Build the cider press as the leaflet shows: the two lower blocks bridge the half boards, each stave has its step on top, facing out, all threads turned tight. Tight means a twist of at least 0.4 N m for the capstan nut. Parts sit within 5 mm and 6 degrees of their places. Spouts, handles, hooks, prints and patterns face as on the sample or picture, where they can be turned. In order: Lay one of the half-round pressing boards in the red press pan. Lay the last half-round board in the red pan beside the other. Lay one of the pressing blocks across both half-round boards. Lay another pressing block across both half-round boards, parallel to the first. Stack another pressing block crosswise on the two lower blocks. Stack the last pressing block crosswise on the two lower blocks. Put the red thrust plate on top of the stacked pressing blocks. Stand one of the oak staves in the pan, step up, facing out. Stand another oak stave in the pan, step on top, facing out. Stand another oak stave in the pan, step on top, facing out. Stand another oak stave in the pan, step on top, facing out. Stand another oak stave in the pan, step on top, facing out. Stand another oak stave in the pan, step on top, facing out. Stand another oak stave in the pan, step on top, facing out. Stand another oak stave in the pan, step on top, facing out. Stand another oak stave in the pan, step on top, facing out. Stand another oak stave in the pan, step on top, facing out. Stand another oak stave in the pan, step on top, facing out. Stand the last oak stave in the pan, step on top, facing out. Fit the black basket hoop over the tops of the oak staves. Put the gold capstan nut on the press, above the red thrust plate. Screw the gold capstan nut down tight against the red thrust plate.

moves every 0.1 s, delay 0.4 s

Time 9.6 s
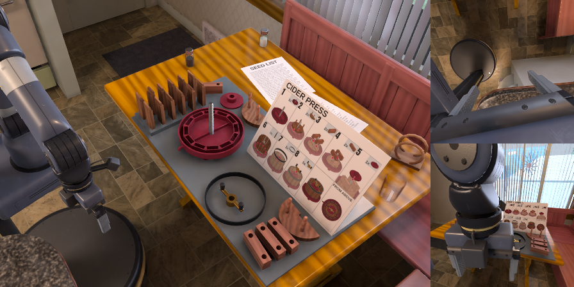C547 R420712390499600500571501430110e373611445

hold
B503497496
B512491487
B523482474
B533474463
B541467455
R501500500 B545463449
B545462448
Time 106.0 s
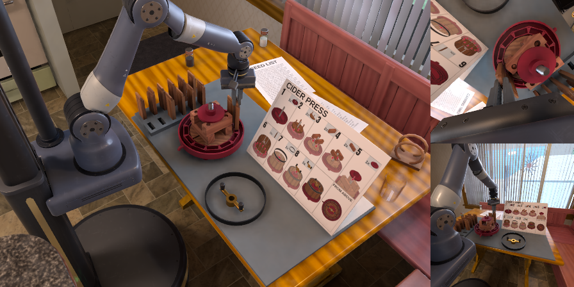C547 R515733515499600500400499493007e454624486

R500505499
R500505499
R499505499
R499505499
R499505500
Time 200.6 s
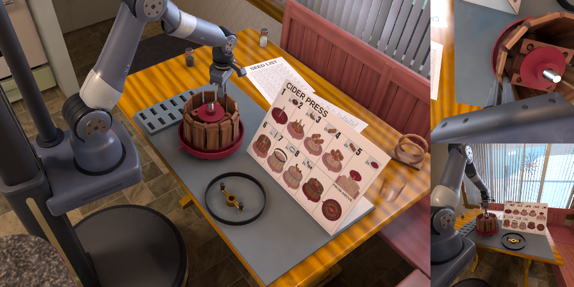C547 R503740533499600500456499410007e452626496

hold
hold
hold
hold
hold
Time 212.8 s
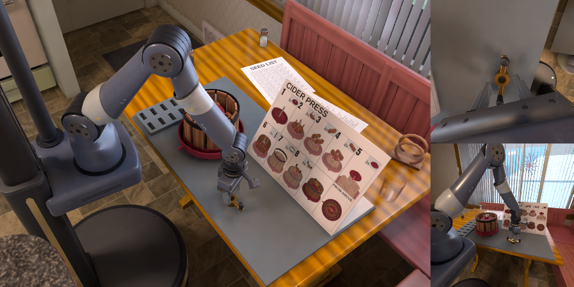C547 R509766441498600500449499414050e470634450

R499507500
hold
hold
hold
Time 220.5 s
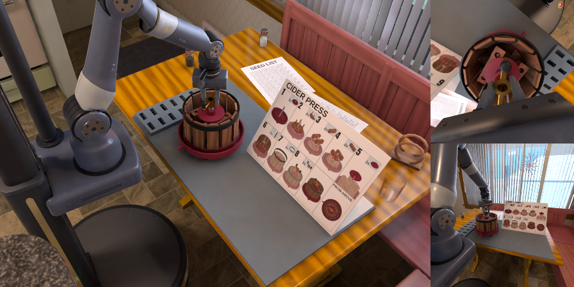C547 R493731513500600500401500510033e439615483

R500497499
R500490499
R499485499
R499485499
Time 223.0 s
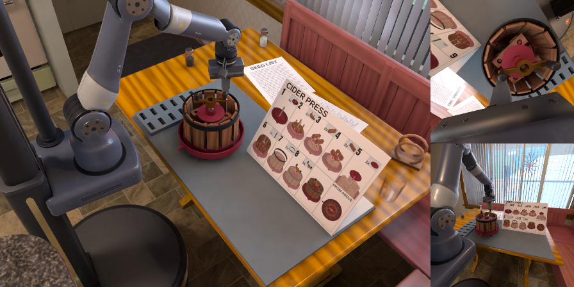C547 R506725514499600499402499480000e445617482

R453500512499485500500
R461500527499485500500
R477500540500485500500
R494500546501485500500
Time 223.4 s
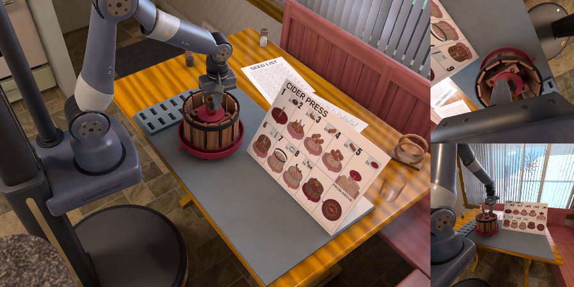C547 R496725501499600500407499463000e437613476

R513500545500485501500
R528500537500485501500
R541501522501485500500
R547501505501485500500
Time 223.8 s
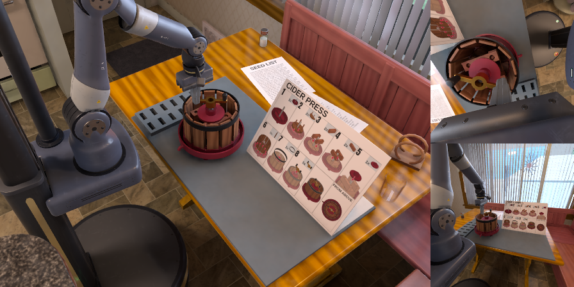C547 R480726511500600499418499443000e428610478

R545500486501485500500
R537500470500486500500
R522500458500486499500
R505500452500486499500
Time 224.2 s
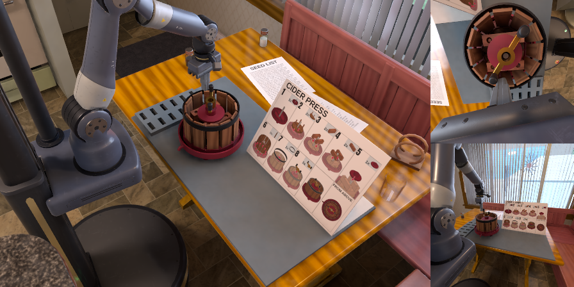C547 R491726526499600499433499426000e438616487

R485499454500487500500
R470499462500488500500
R458500478500488500500
R452500495500489500500
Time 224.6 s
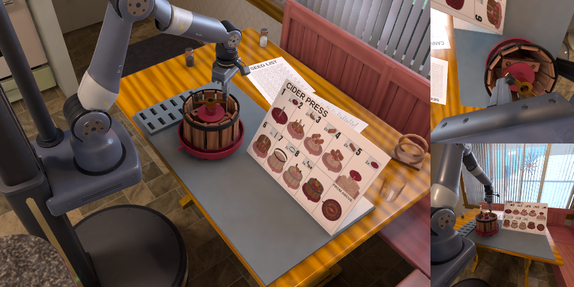C547 R506726516499600499451499413000e446619484

R455500514499490500500
R463500529499491500500
R479500541500492500500
R496500546501493501500
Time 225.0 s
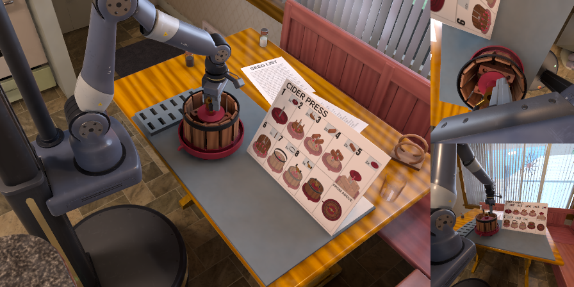C547 R495726500499600500468500405000e436613476

R511501541500494501500
R520501531500495500500
R522500519501497500500
R518499509
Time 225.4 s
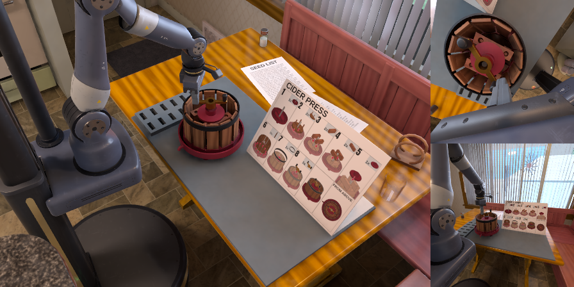C547 R480726511500600499482499402000e428611478

R510499503
hold
hold
R500500499500499500500
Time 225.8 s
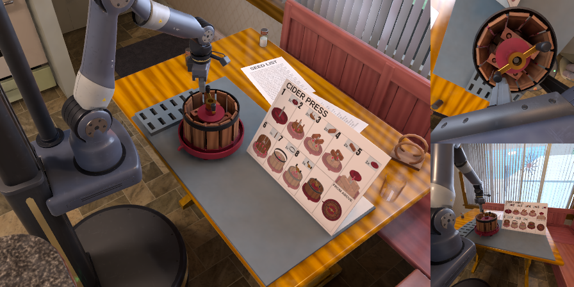C547 R487727525500600499489499401000e436615486

hold
hold
R507499500
R517500501500499500500
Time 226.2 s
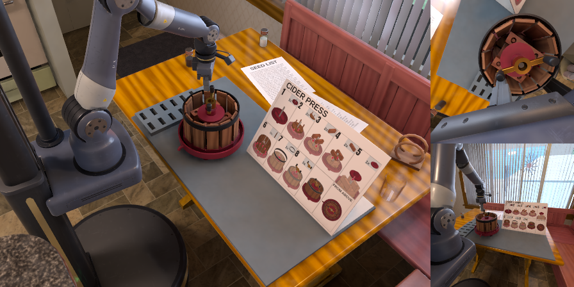C547 R489727526499600499489499401000e437615487

R527500497500497500500
R533500489500496499500
R532500476500495499500
R526500462500494500500
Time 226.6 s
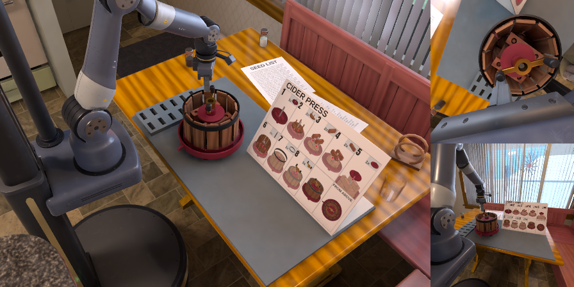C547 R491727527499600499490499400000e438616487

R510500454500493500500
R492500453500492500500
R473500460500491500500
R460500471500490500500
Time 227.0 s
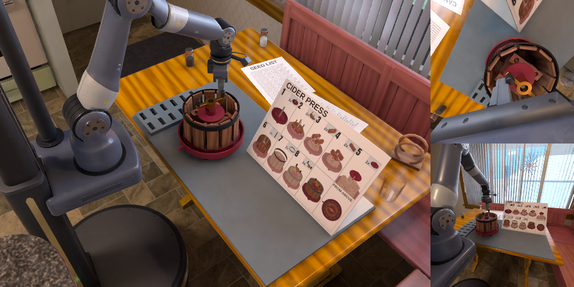C547 R503727522500600499496499400000e445619487

R453500490500489499500
R453500509500488500500
R461500526500487500500
R473500539500487500500
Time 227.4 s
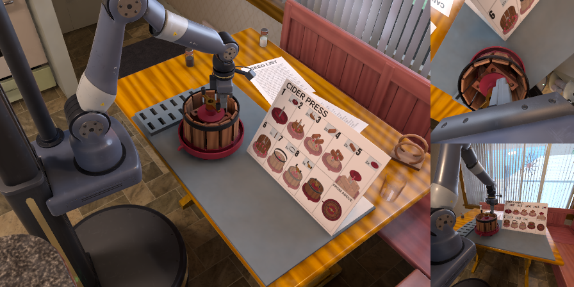C547 R501727503499600500508500400000e442615478

R492500546500487501500
R510500546500487501500
R528501538500486500500
R540501525500485500500
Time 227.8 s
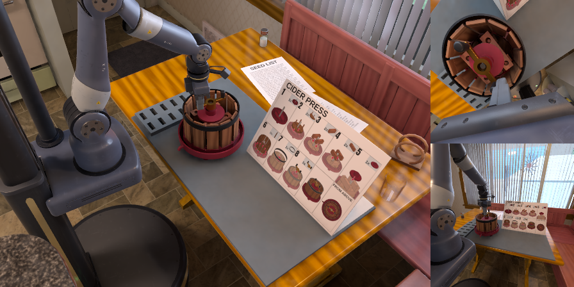C547 R482728506500600500526500403000e429610476

R547500506501485500500
R546500488501486500500
R537500470501486500500
R524500458500485500500
